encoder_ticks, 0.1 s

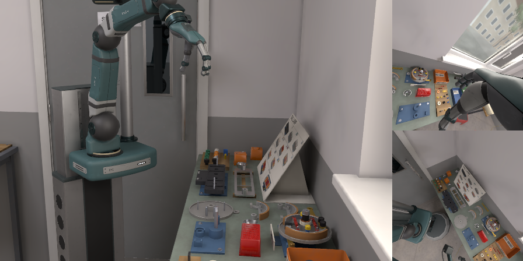R joints -3 1 74 67 1, 553 39 503, 0 1 -100, 100 4 0, 85, tips 15 -5 124, 24 93 126, 6 97 125. Torso joints 644. Base. Camera 1552 -785 627, -75 62 -23, 64 77 1
2017,2064,2895,2813,2054,85,15,-5,124,24,93,126,6,97,125,644,0,0,2048

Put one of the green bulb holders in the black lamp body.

1967,2012,2996,2764,2053,69,15,2,125,24,83,126,6,85,125,644,0,0,2048
